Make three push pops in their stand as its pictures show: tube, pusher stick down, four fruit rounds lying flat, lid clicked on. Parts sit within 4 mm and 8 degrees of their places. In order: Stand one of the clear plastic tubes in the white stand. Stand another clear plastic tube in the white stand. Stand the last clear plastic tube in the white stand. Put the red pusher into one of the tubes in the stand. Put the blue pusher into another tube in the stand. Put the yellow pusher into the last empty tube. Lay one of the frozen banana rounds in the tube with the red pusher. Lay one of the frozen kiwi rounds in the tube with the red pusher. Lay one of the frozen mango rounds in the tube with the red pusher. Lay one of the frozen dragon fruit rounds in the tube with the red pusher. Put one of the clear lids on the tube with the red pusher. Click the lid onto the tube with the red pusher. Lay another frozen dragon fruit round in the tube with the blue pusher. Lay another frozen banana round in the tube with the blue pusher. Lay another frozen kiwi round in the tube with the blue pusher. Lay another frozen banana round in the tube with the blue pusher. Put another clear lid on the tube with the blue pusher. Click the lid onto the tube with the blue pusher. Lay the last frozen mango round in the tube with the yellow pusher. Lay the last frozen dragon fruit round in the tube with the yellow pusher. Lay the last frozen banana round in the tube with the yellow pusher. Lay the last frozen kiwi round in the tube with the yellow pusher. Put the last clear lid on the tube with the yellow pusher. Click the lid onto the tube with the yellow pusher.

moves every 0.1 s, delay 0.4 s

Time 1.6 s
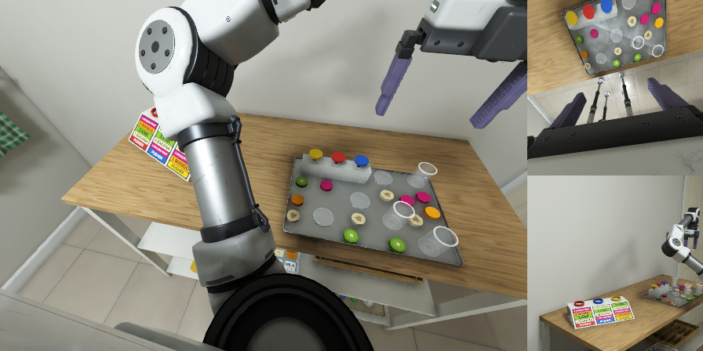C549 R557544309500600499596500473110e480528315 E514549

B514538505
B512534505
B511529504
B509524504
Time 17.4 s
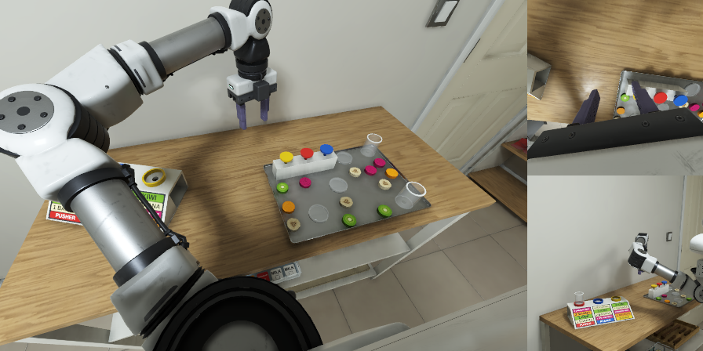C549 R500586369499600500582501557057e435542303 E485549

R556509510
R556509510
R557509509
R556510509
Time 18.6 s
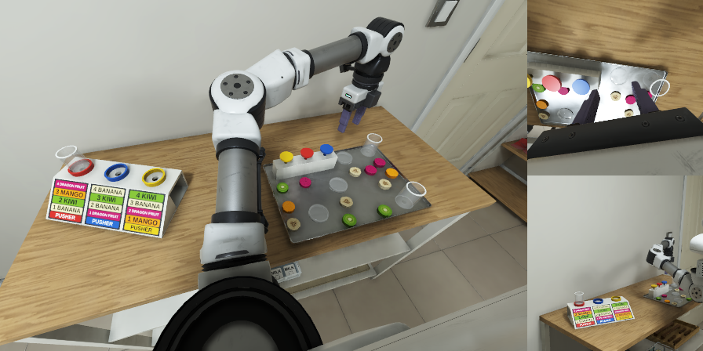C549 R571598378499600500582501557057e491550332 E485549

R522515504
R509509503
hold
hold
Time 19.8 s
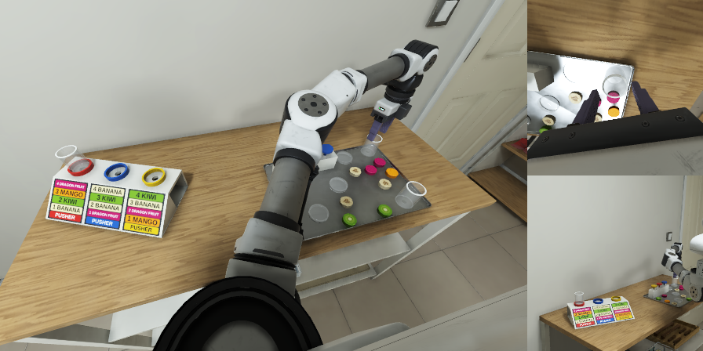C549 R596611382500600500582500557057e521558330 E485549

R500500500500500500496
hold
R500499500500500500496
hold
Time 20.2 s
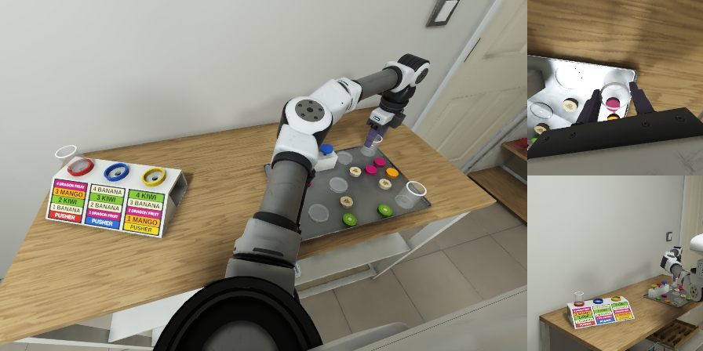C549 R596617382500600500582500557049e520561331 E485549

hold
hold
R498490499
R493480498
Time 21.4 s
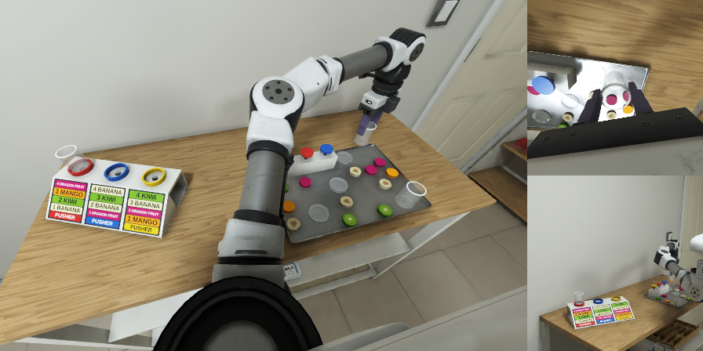C549 R584603380501600501582499557047e507553332 E485549

R446488489
R446490488
R446491488e453491479
R445492488
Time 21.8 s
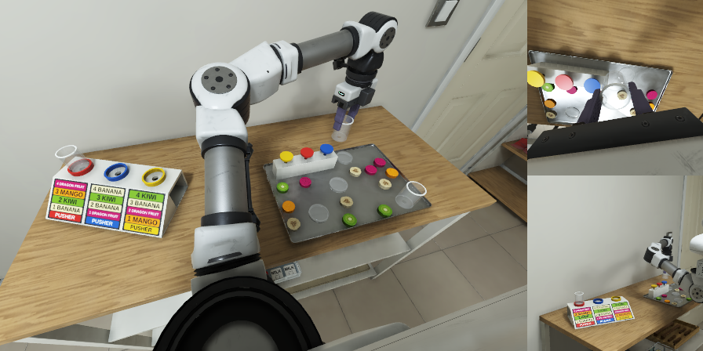C549 R560594376500600500582500557047e484546330 E485549

R445492488
R445494489
R445494489
R445495489
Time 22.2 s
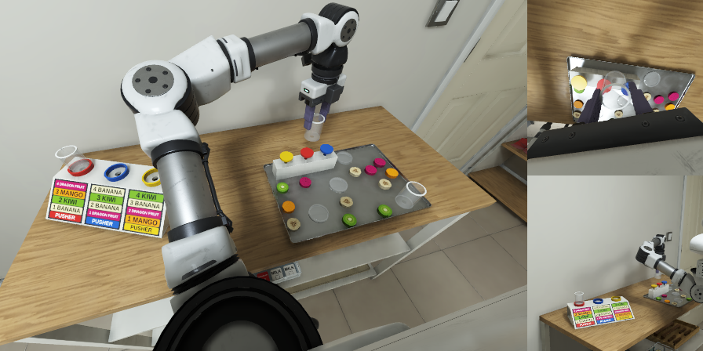C549 R537590371500600500582500557047e463543323 E485549

R445496488
R445497488
R445497488
R446497489
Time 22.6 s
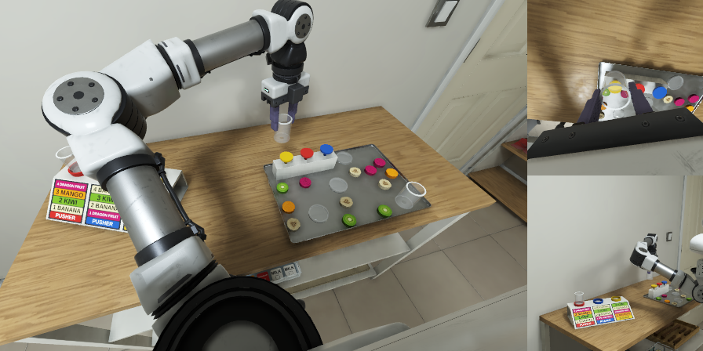C549 R514587367501600500582499557047e445542312 E485549

R445498489e476503467
R445498488
R445498488
R445499488
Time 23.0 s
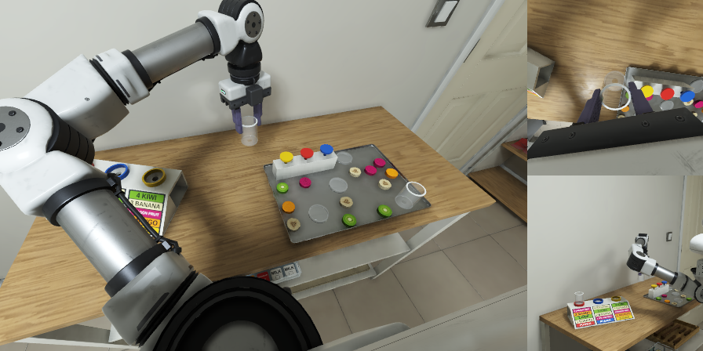C549 R490586363501600500582499557047e431544299 E485549

R445501489
R445501489
R445502488499500501500
R445502488
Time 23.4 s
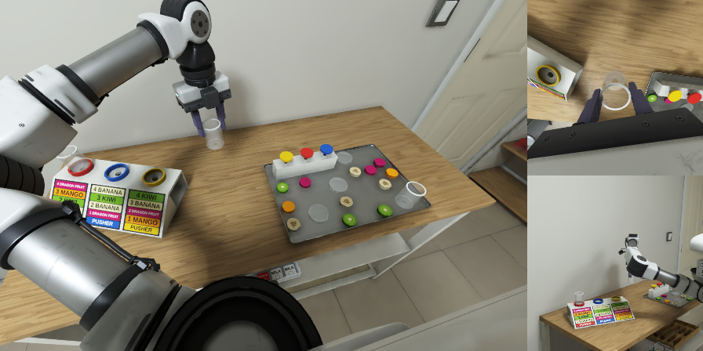C549 R467585359501600500582499557047e420546285 E485549

R445503488500500501500
R445504488e493503476
R445506488e497493476
R446507489e499492480
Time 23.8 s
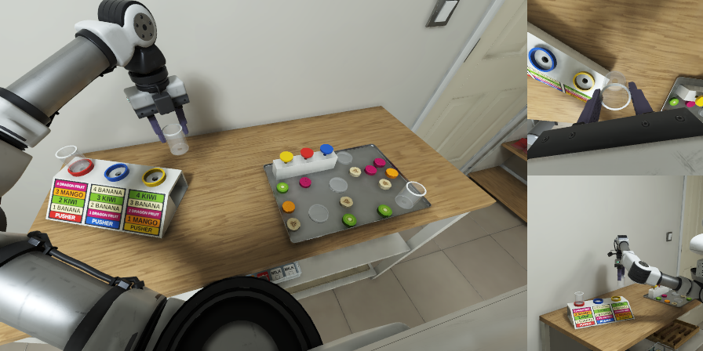C549 R444585354501600500582500557047e414550273 E485549

R449509489
R453512490
R465514493
R479513496
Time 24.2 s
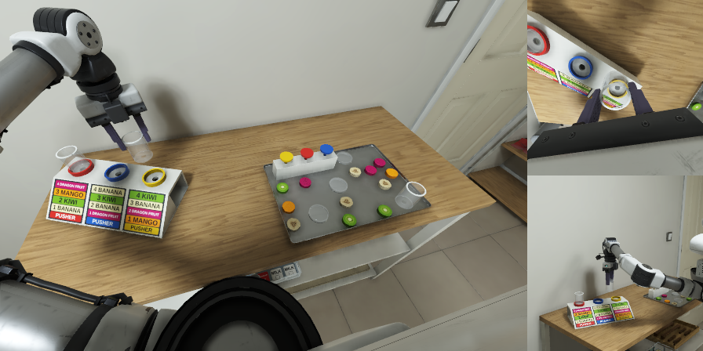C549 R421588350500600500582500557047e411551263 E485549

R491508498
hold
hold
hold
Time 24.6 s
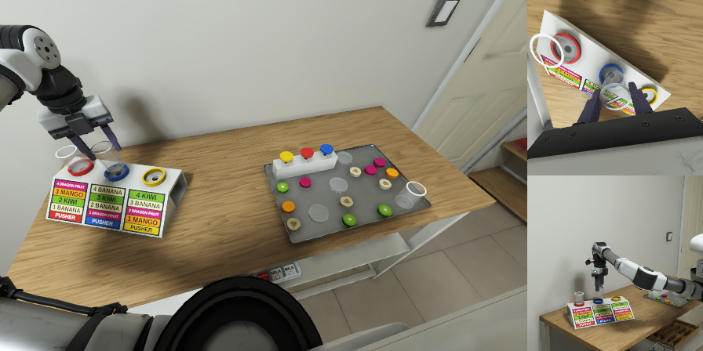C549 R404593347500600500582500557047e410553259 E485549

R500502501
R500505501
R500508501
R500508500
R500505500
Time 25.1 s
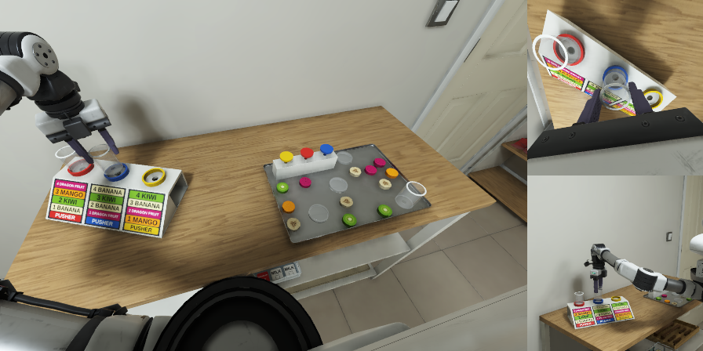C549 R402594347500600500582500557047e409554258 E485549

hold
hold
R500504500
R500507500500500500511
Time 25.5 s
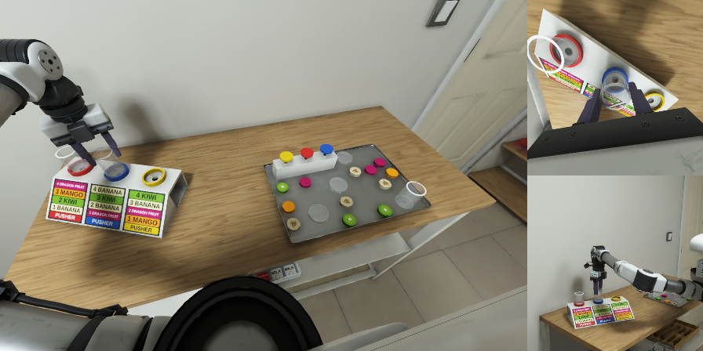C549 R402597347500600500582500557047e409555258 E485549

R500506500
hold
hold
R500500500
hold
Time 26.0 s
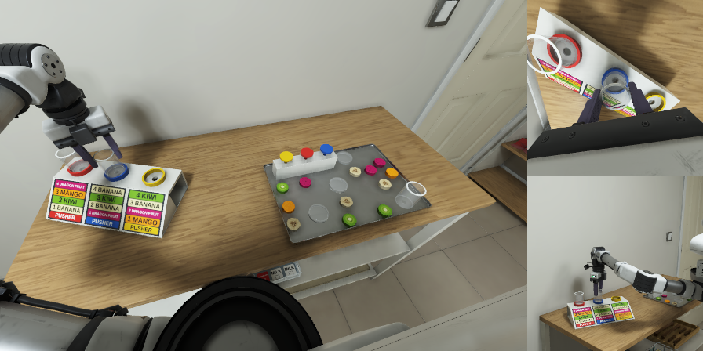C549 R402598347500600500582500557047e408556258 E485549

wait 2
R500489500
R501477500
R505463500
R511457499
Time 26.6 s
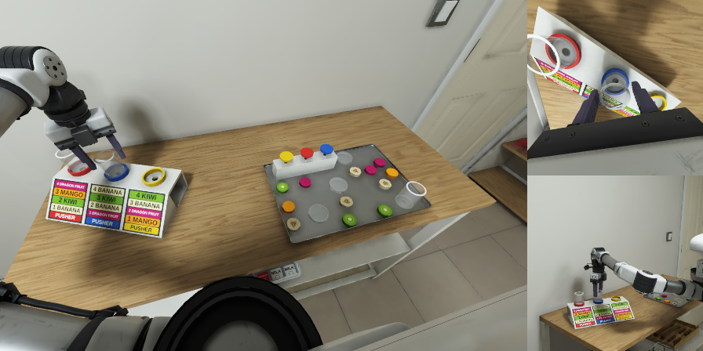C549 R402599347500600500582500557058e408557258 E485549

R526461498
R542473498
R553484497
R556490497
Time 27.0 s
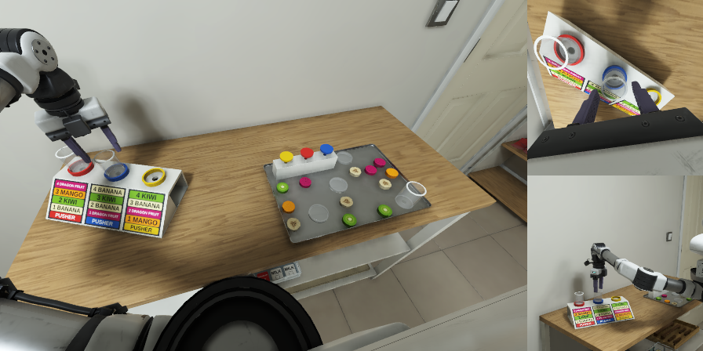C549 R403593347500600500582500557058e410552259 E485549

R556495496
R557498497
R557500497e506489507
R557501497e507488509
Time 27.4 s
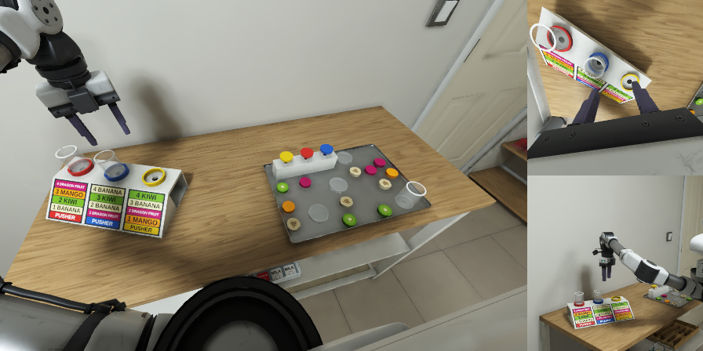C549 R418578346500600500582500557058e412545259 E485549

R557502497e507489512
R557503497e508490515
R557504497e506498522
R557505496e505505529
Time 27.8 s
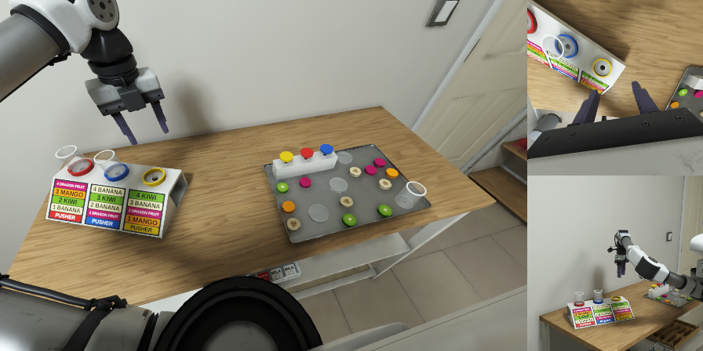C549 R442576344499600500582501557058e414541260 E485549

R557506497
R556506497e511501533
R556506496e513504537
R556507496e516503538
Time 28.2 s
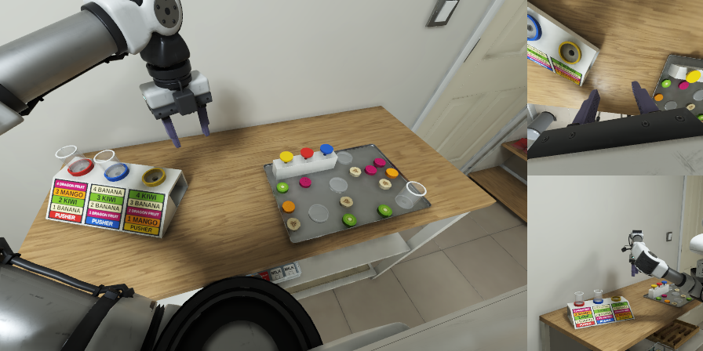C549 R466577342499600500582501557058e417537267 E485549

R556507497e519506542
R557507497e523503541
R557508497e527506543
R556509496e531506542
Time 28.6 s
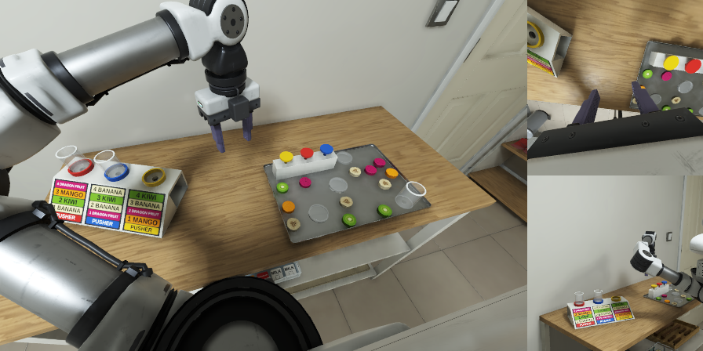C549 R489580339499600500582501557058e422539281 E485549

R556510497500500499500e534502538
R556510497e537504537
R556509496e541509538
R556510496e543507534
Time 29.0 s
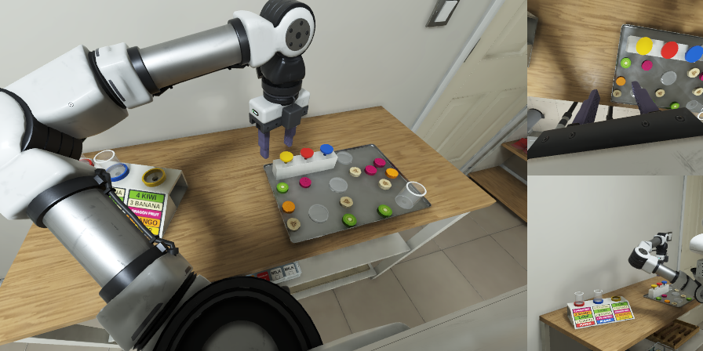C549 R513583337499600500582501557058e433540298 E485549

R555511497
R555511497e547506526
R555512497e549515527
R555513497e550513522
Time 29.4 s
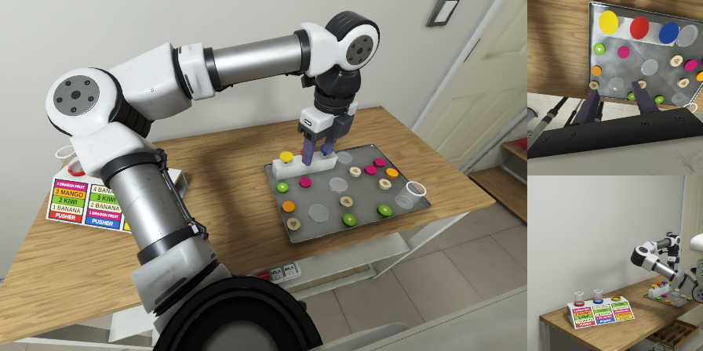C549 R536587335499600500582501557058e449542315 E485549

R555513497
R555514497
R555515497
R554517497
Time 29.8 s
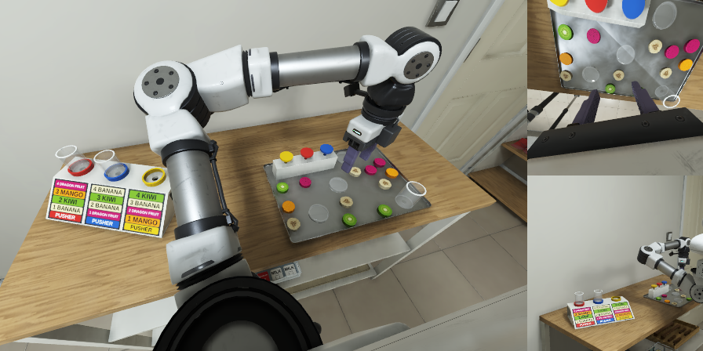C549 R559592333499600499582501557058e470545326 E485549

R551519497
R545520498
R533519499
R520516499
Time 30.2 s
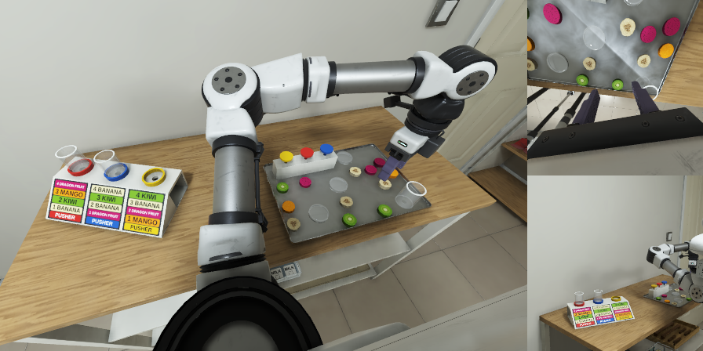C549 R579597331499600499582501557058e492547331 E485549

R508510500
hold
R500500501500500499500
hold
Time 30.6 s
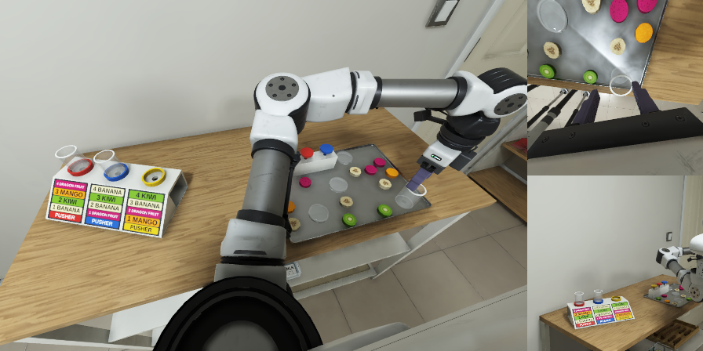C549 R601606329499600500582501557058e510551331 E485549

R500502500500500499496
R499509501
R499517501
R500521501
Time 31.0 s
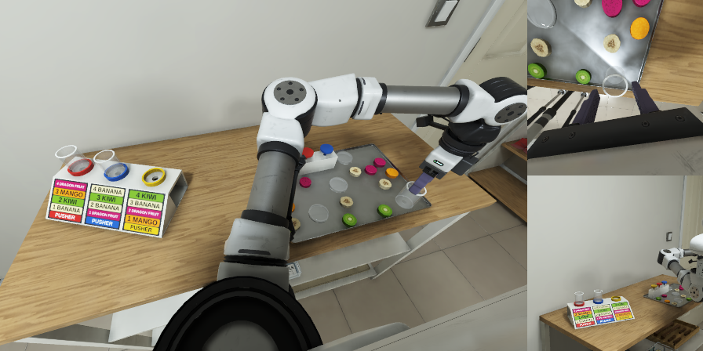C549 R603608329499600500582501557058e512553331 E485549

R500518501500500500496
R500511500
R500504500501500500496
hold
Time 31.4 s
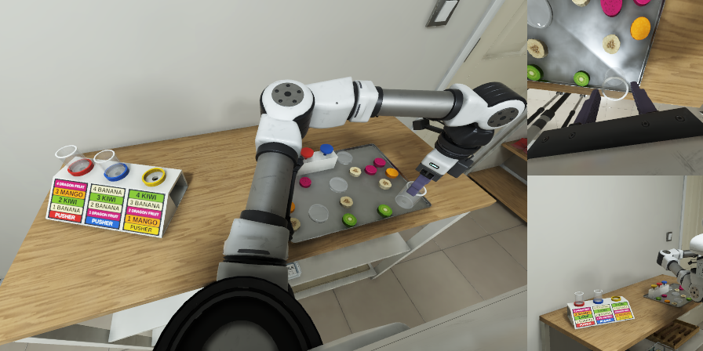C549 R603612329500600500582500557054e511554332 E485549

R500500500500500500496
R498499500
R492492500
R484484500
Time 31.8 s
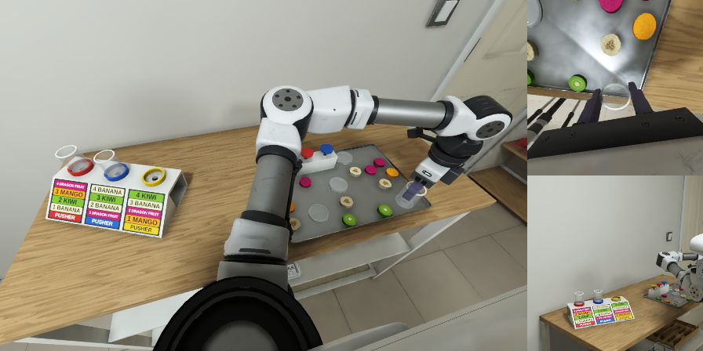C549 R603617329500600500582500557047e511557332 E485549

R469480501
R456480502
R447482503
R445483503
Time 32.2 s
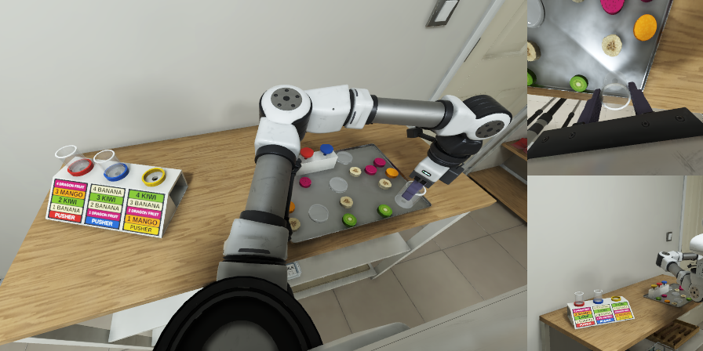C549 R602617329500600500582500557046e510556332 E485549

R443485502
R443486502
R442488502
R442489502
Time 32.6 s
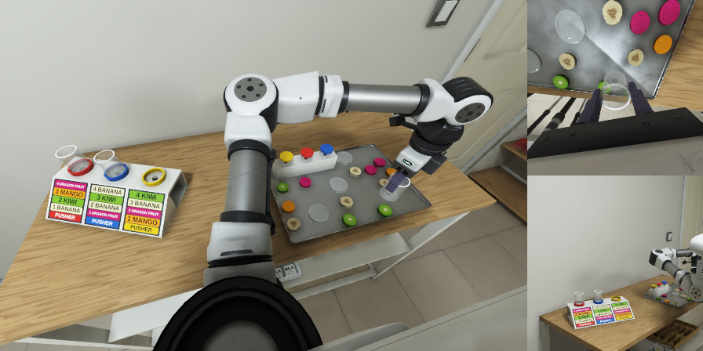C549 R585608330501600500582499557046e494551332 E485549

R442490502
R442490503499500501500
R442490503
R442491503
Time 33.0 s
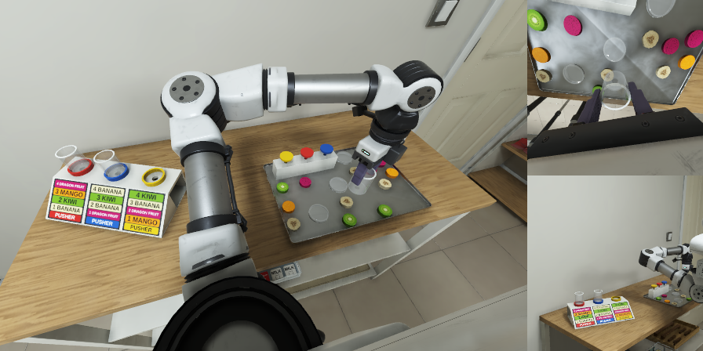C549 R562602332501600500582499557046e470549328 E485549

R442491502500500501500
R442492502
R442492503e461500459
R442493503e465493454
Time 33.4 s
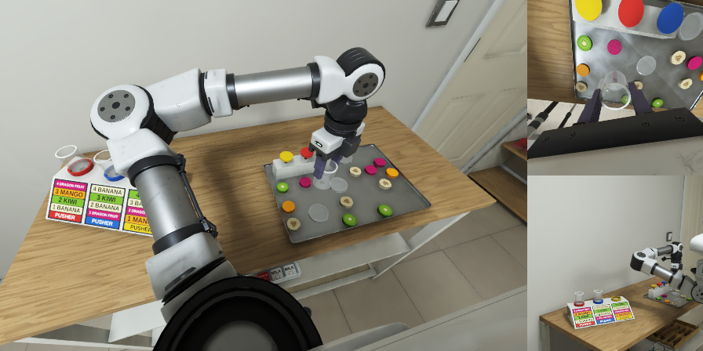C549 R538597334501600500582499557046e448550318 E485549

R442493502e469499456
R442493502e473498455
R442494503e478494454
R442495502e481500458
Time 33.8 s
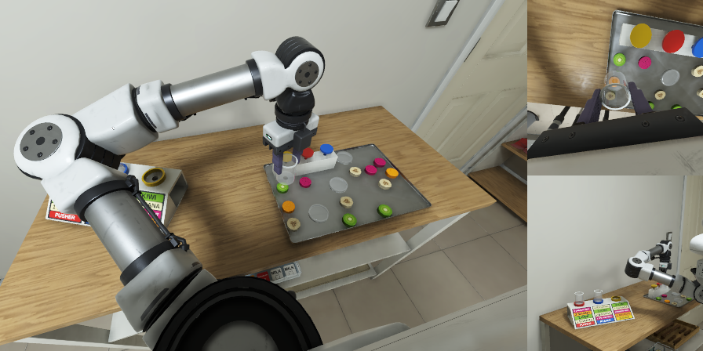C549 R514594335501600500582499557046e430553303 E485549

R442495502500500501500e485498459
R441496503e489493460
R441496503e491498465
R442497502e492504471
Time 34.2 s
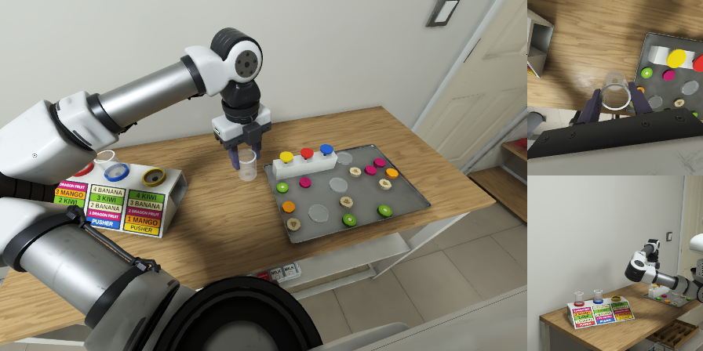C549 R489591337501600500582499557046e418552284 E485549

R442499502e496496471
R442501502e498494475
R444503502e497502481
R449507502e496509488
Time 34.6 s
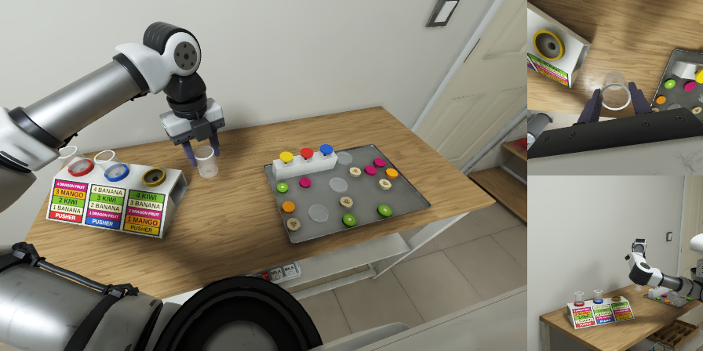C549 R465589339501600500582499557046e412551268 E485549

R461511502
R476512501
R490508501
hold
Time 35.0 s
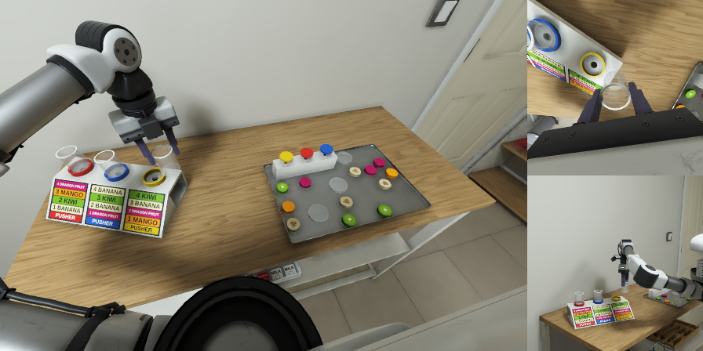C549 R444589340501600500582499557046e410551257 E485549

R500500500
hold
R500500500
R501502501
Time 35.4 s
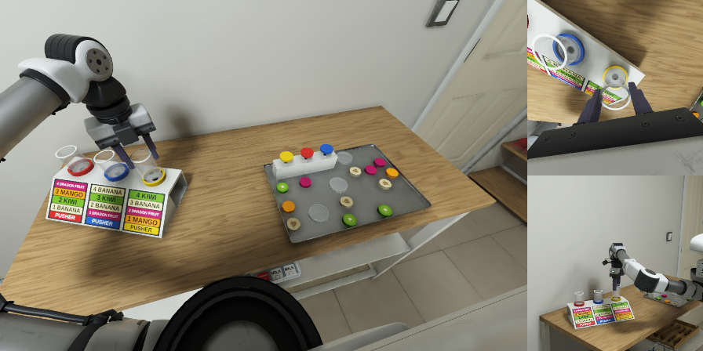C549 R429594341501600500582499557046e409555255 E485549

R501505501
R501507501
R501508500
R500505500
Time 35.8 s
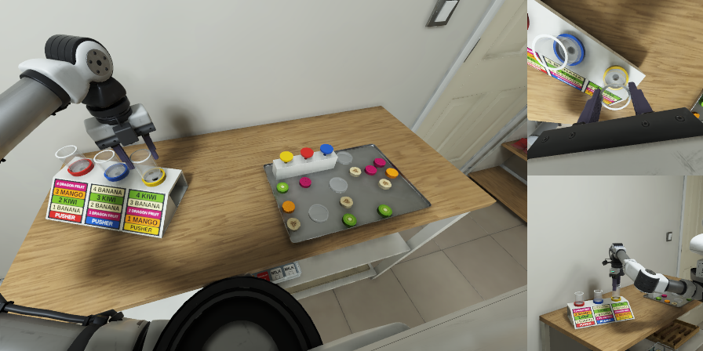C549 R429594341500600500582500557046e408555255 E485549

hold
hold
R500500500
R500501500
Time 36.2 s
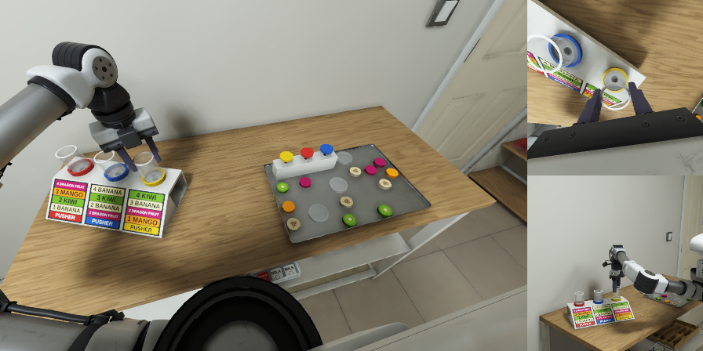C549 R430597342500600500582500557046e408556255 E485549

R500504500
R500507500500500500511
hold
R500502500
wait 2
